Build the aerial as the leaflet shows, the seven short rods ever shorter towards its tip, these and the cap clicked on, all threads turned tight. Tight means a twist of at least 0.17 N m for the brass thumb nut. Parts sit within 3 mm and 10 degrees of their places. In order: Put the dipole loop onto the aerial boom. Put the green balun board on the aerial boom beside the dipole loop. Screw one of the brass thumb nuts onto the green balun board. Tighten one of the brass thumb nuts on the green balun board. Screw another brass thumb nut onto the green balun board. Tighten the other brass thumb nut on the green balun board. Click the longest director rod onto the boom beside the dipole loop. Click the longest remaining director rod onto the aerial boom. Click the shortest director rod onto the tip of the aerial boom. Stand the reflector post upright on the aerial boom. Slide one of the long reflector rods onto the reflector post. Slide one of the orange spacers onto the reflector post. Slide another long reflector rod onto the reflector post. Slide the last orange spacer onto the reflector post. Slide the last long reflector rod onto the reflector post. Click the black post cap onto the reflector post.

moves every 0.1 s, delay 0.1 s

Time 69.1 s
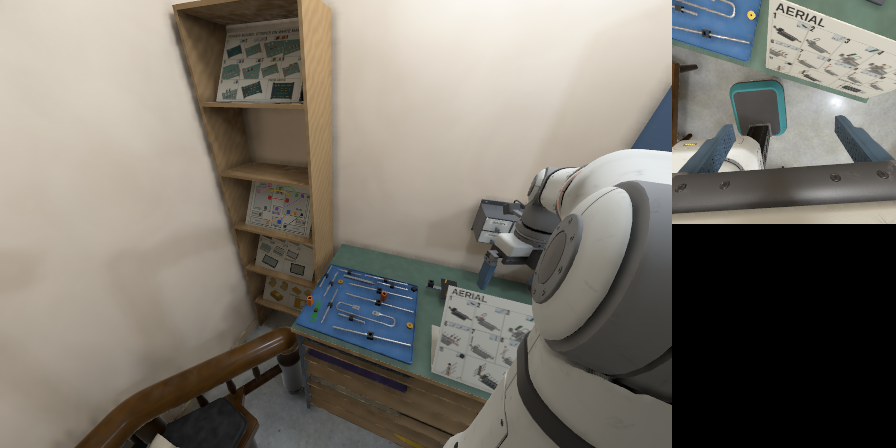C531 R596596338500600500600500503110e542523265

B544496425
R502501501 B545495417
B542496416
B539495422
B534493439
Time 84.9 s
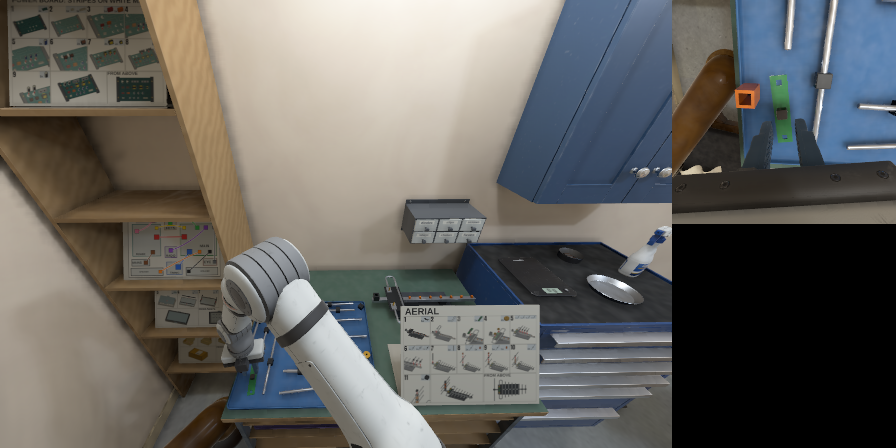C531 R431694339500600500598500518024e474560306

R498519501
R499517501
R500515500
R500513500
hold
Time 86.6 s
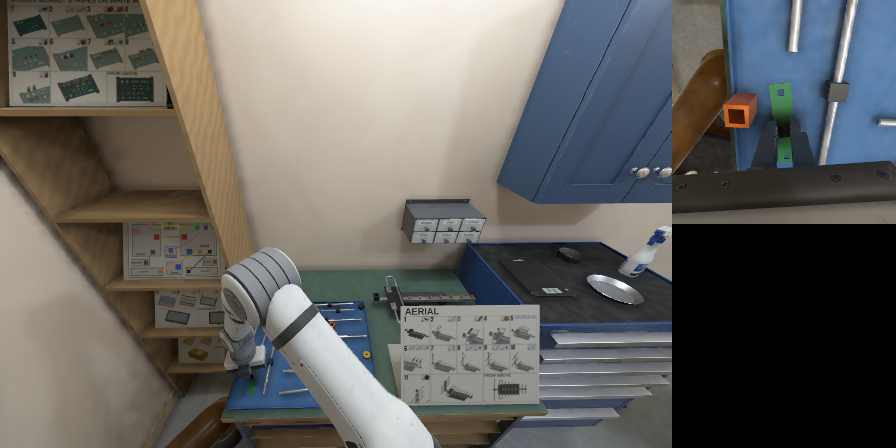C531 R431703339500600500598500519013e471567309

R512473507500501500500
R528475517
R544482527500502500500
R553488532
R557491533500502499500
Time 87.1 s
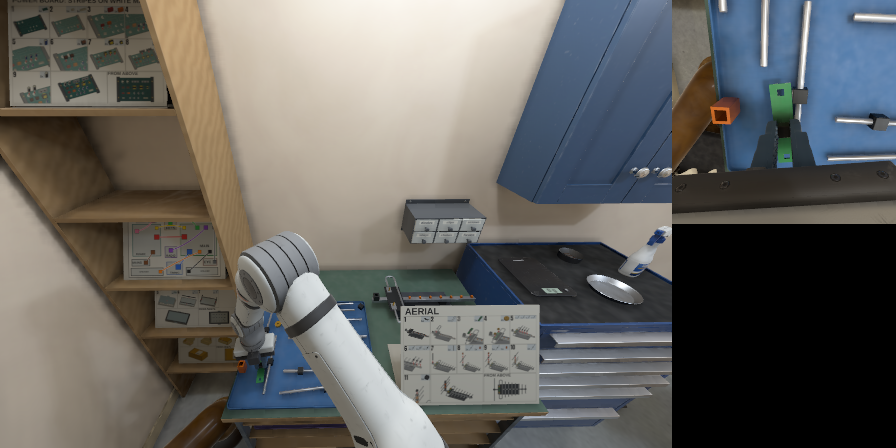C531 R443693347499600500599501517013e484557312

R557492534500502499500
R557491535500502500500
R557491535500502500500
R558491534
R557492534501502499500
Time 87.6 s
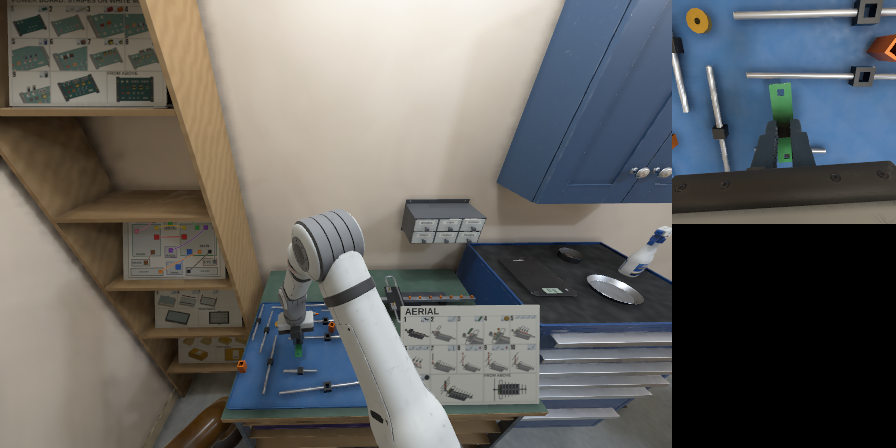C531 R472688364499600499599501514013e501553321

R557492534501502499500
R557492534500502499500
R558491535500502499500
R558491534500502499500
R557492534501502500500
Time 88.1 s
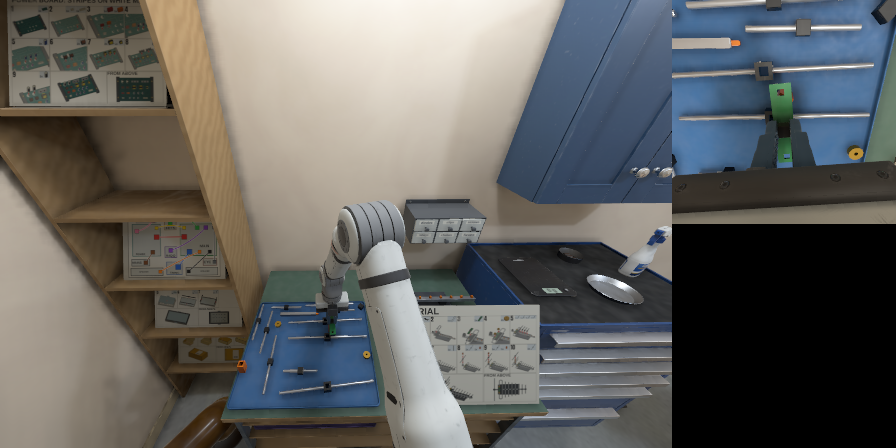C531 R501684382500600500599500510013e519553328

R557492534501502500500
R557492534500502499500
R558492534500502499500
R558494532500502500500
R559496531501502500500
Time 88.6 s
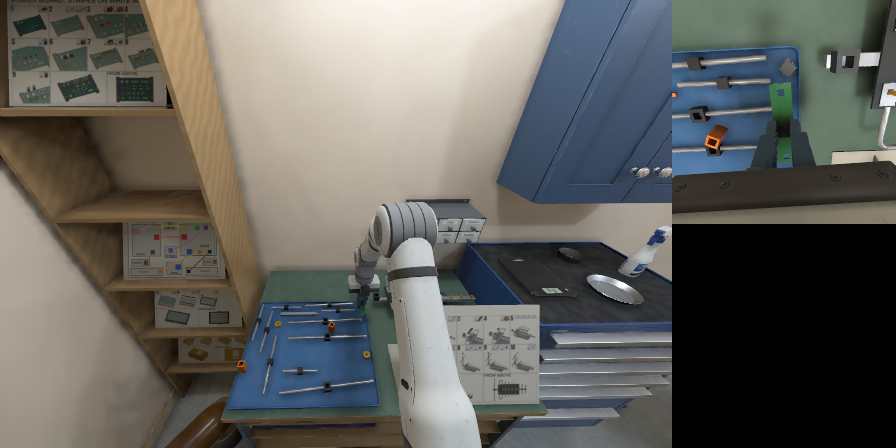C531 R527680398500600500600500507013e532556333

R559497529501502499500
R557499526500502499500
R546503520
R527510512500501500500
R510511505
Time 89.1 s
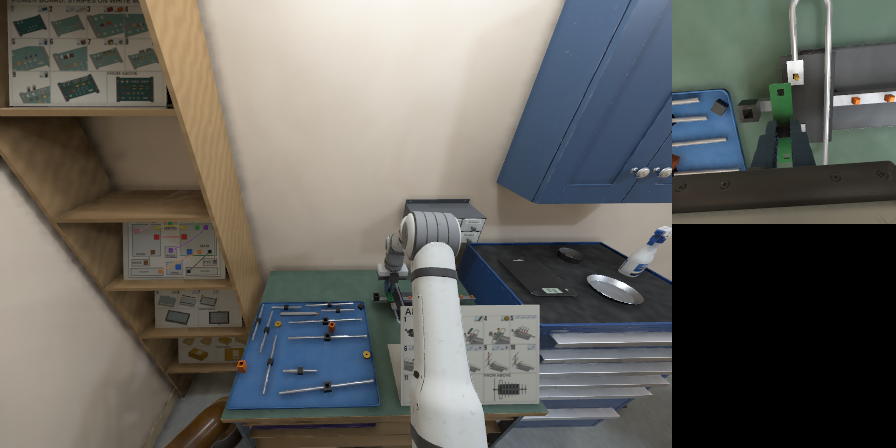C531 R556680412500600499600500504013e548566340

R502507501
hold
R500500499
hold
hold
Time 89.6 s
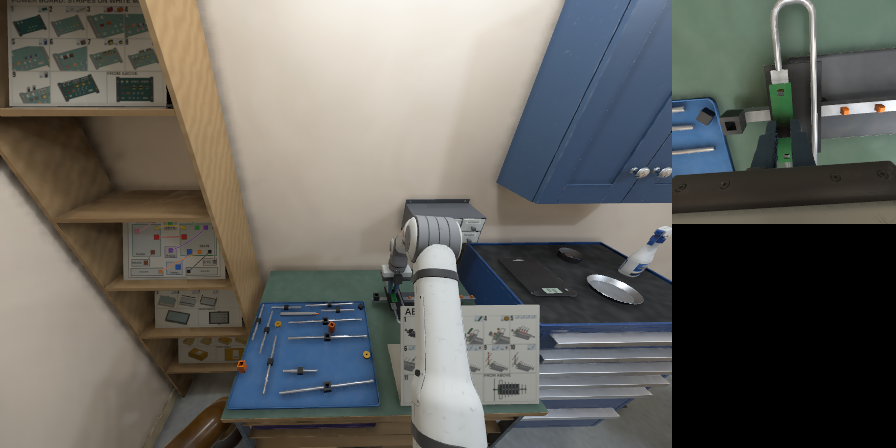C531 R558683413500600500600500504013e549567341

hold
R500505500
R500509500
R500510500
R500508500
R500507500
